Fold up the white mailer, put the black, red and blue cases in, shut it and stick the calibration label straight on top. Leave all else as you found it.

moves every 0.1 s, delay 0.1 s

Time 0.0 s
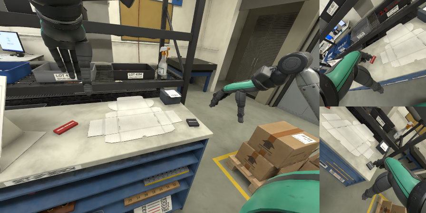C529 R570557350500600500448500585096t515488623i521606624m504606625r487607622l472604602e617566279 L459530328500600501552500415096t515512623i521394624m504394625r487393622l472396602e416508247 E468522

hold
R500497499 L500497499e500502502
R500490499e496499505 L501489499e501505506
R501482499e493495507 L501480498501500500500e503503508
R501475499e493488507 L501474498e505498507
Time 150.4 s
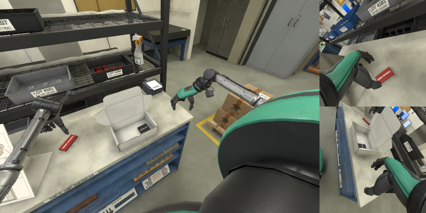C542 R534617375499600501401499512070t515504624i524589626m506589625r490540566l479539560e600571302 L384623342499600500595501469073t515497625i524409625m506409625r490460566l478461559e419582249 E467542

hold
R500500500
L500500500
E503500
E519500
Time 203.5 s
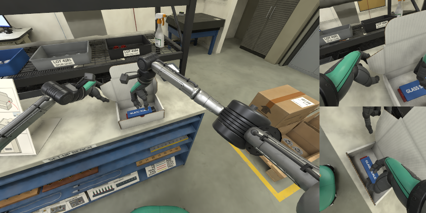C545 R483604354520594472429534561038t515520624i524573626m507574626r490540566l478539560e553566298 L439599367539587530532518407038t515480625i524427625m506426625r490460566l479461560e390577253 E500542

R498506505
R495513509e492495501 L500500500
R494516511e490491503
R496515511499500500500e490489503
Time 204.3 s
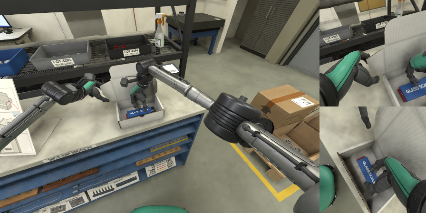C545 R480613360522593470429536560038t515520624i524573626m507574625r490540566l478539560e545560299 L439599367539587530532518407038t515480625i524427625m506426625r490460566l479461560e390577253 E500542

hold
R501500500500500500500m499501500
hold
R501500499 L501500499 B501501500
R503500496 L503500497 B503502500
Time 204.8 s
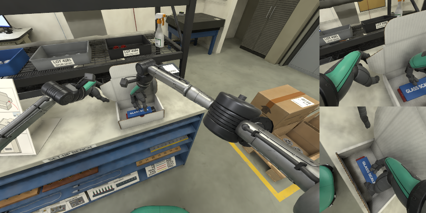C545 R480613360522593470429536561037t515520624i524573626m506573625r490540566l478539560e545560299 L439599367539587530532518407038t515480625i524427625m506426625r490460566l479461560e390577253 E500542

R505500494 L505500495 B505505500
R507501493 L507500493 B507507500
R508501493 L508500492 B509509500
R508500492m501500500 L507501492 B509509500
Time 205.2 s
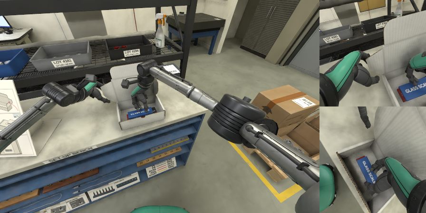C545 R482613358522593470429536561037t515520624i524573626m506573625r490540566l478539560e549562299 L440599365539587531532518407038t515480625i524427625m506426625r490460566l479461560e390577253 E500542

R507500493 L507500493 B508508500
R505500494 L506500494 B505505500
Rm500501501
hold
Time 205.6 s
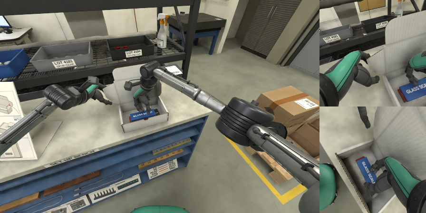C545 R485613355522593470430536561037t515520624i524572625m507572625r490540566l478539560e555564299 L443599362539587530532518407038t515480625i524427625m506426625r490460566l479461560e390578251 E500542

hold
hold
Rm500501500
hold
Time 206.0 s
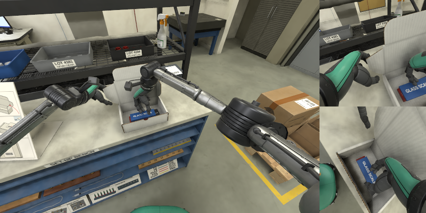C545 R485613355522593470430536561037t515520624i524573626m506573625r490540566l478539560e554564299 L443599362539587530532518407038t515480625i524427625m506426625r490460566l479461560e390578251 E500542

hold
Rm500502501
hold
hold
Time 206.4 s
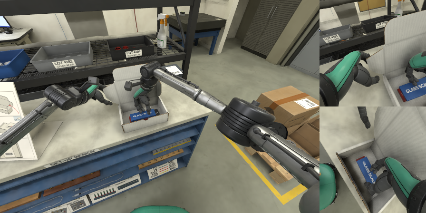C545 R485613355522593470430536561037t515520624i524573626m506573625r490540566l478539560e554564299 L443599362539587530532518407038t515480625i524427625m506426625r490460566l479461560e390578251 E500542

R500499500m500502501 L500499500
Re501503502 Le499503501
R500499500e503507503 L500498500e498506503
Rm500501500e504512505 Le497510504
R500499500m500501500e504513506 Le496512505
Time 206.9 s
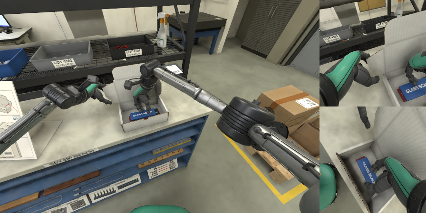C545 R485611354522593470430536561038t515520624i524573626m506573626r490540566l478539560e555563299 L444598361539587530532518407038t515480625i524427625m506426625r490460566l479461560e390577251 E500542

Re504514507 Le496513506
Re504514507 L500499500e496513506
R500499500e503513506 L500500500e497512506
R500500500e501510505 Le498509505
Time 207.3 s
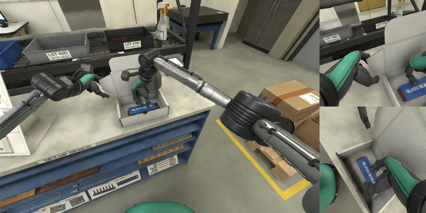C546 R485603352522593470429536561038t515520624i524573626m506573625r490540566l478539560e557561299 L444590358539587530532518407038t515480625i524427625m506426625r490460566l479461560e388574250 E500542

Re501506503 L500500500
hold
hold
hold
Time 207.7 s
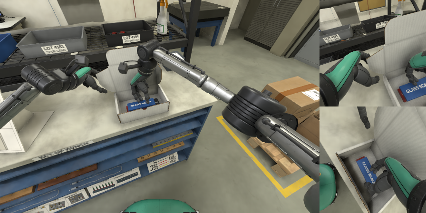C547 R485599350522593470430536561038t515520624i524573626m506573625r490540566l478539560e557559299 L443585357539587530532518407038t515480625i524427625m506426625r490460566l479461560e387573250 E500542

hold
Rm500499500
R500503500500500499500 L500500500
R500506499499501497500
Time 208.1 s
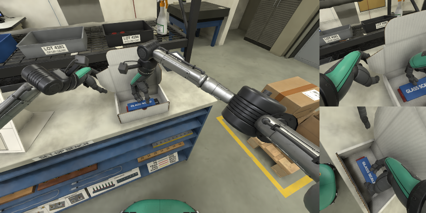C547 R485599350522593470430536561038t515520624i524573626m506574626r490540566l478539560e557559299 L443585357539587530532518407038t515480625i524427625m506426625r490460566l479461560e387573250 E500542

R500507500496501493500m500501500
R499507501492500490500
R498506502490500488500
R498506502489500488500i500505501m500504501l501500500
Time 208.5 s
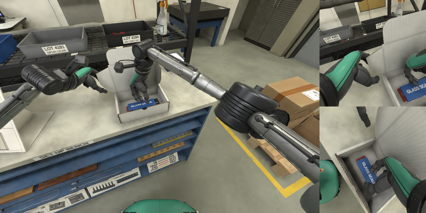C547 R484600351530589465433546559034t515520624i524570625m506570624r490540566l478539560e551557300 L443585357539587531532518407038t515480625i524427625m506426625r490460566l479461560e387573251 E500542

R499506502490500488500m500505502
R499506502490500489500i500507501m500506502
R501507501492500492500m500507503
Ri501508501
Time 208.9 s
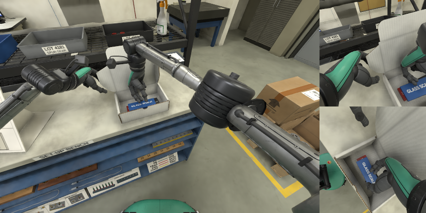C547 R483599352541579455441561554034t515520624i523570625m506570624r490540566l479539560e533548298 L443585357539587530532518407039t515480625i524426625m506426625r490460566l479461560e387573251 E500542

Ri501508501m501509503
Ri501509501
Ri502510502m501511504
R502507498497500498500i502511502m501512504 L500501502
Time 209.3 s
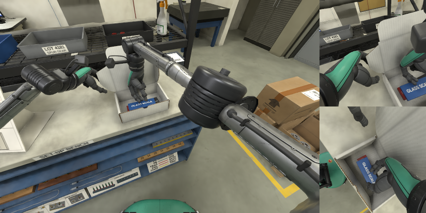C547 R483599352542579454442562553034t515520624i523570625m506569624r490540566l479539560e527544296 L443585357539587530532518407039t515480625i524426625m506426625r490460566l479461560e387573251 E500542

hold
Ri502512501m501513504
Ri502513501m501514504 Li500501500
Ri502514501m501515504 L500501498t500505500i500496500m500496500
Rm501516504r500501499 L501502489t500510500i500489500m500490501
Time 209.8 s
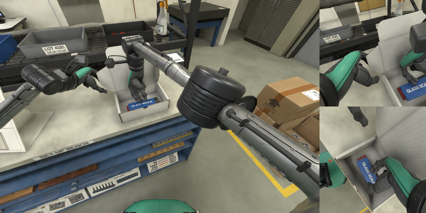C547 R483599352542578454442562553034t515520624i523570625m506569624r490540566l479539560e526544296 L443585357539587530532518407039t515480625i524426625m506426625r490460566l479461560e387573251 E500542

Ri502514501 L504502481t500510500i500486500m500490501
R502508498i502515501m500517504 L510502478i499489499m500494500
Rm500517504 L516501480i500494499
Ri502515501m501518504 L522502486i500499500
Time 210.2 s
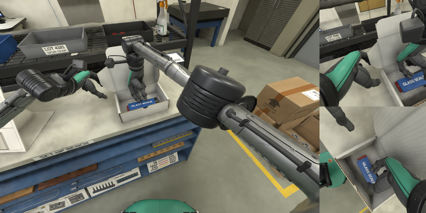C547 R483599352542578454442562553035t515520624i524571625m506570624r490541565l479539560e526544296 L445585350539587531532518407061t515490625i523411625m506416626r490460566l479461560e385571247 E500542

Ri502515502r500500501 L526502493i501502500m500499500
Rm501519504 L529502500i501506501
Rr500499501 L530502507i501508501
Ri502516501m501519504 L528502514i502509501
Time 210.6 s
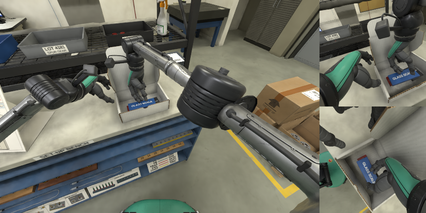C547 R483599352542578454442562553036t515521624i523572625m506571625r490541566l479539560e526544296 L455585346539587531533519407065t515491625i522407624m506415625r490460566l479461560e388575249 E500542

Rm501519504 L523501520i502506500
Rm501520504 L513501525i502503500
Rm501520503 L505501524
L500501516i500499500
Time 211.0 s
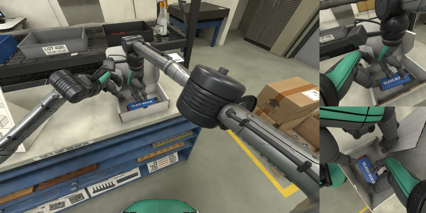C547 R483598352542578454442562553036t515521624i523573625m506572625r490540566l479539560e526543295 L464585352539587530532518407059t515491625i524418625m506416625r490460566l479461560e396581258 E500542

Ri502516501m501520503 L499501503i499498500
L498501489m501496500
R501509500499500500500m501521503 L494501482m501495500
R502508499501500503500 L487502483e482489481
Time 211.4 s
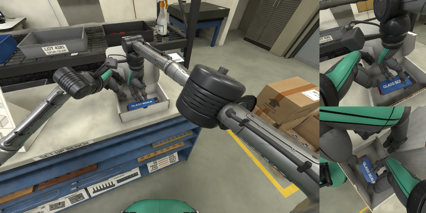C547 R483598352542578454442563552037t515520624i524573626m506572625r490540566l479539560e525543295 L464585353539587531532518407059t515491625i524416625m506417625r490460566l479461560e397581259 E500542

R503507498504500506500r500501500e549523515 L482502488m500499500
R504506496505500508500i502515500e551522512 L479502492i500499500m500501500
R504503495507500510500e549522507 L476501495
R505498492509500513500i502511500m501515502e552526502 L472501495499500500500
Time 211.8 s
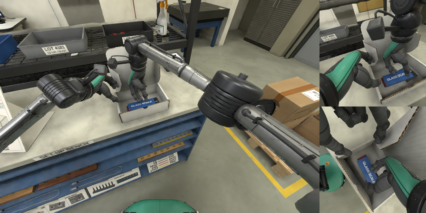C547 R484598351537584459438555556041t515520624i524577626m507577626r490540566l479539560e541550300 L458586346539587531532519407061t515491625i523416625m507414625r490460566l479461560e390577251 E500542

R508487486512501513500i501507500m500512501e556523499 L471498494496500499500
R511475481513503512500i500499500m500507501e554515495 L472493493493500497500
R512471478514505511500i498489500m500492499e549510493 L471490499489500495500
R511473479515506510500i498487499m500485498 L469488510487500493500
